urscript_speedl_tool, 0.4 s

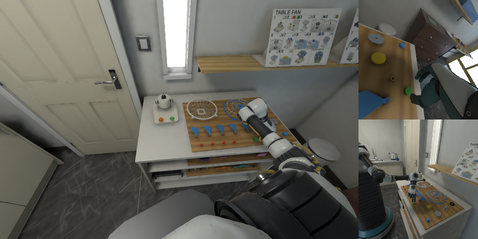R 493 630 447, 0 100 0, 91 0 -41, 41, tips 15 19 124, 24 74 125, 6 74 126, -10 40 66, -22 39 59. Base. Head -26 47. Camera 705, 0 74 67, 100 0 0

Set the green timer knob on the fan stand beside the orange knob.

speedl(in_tool([-0.004, -0.008, 0.058, 0.00, 0.00, 0.00]), a=5)
rq_move(148)
set_thumb([0.000, 0.000, 0.000])
set_index([0.000, 0.000, 0.000])
set_middle([0.000, 0.000, 0.000])
set_ring([0.000, 0.000, 0.000])
set_little([0.000, 0.000, 0.000])
set_base([0.000, 0.000, 0.000])
set_head([0.00, 0.00])
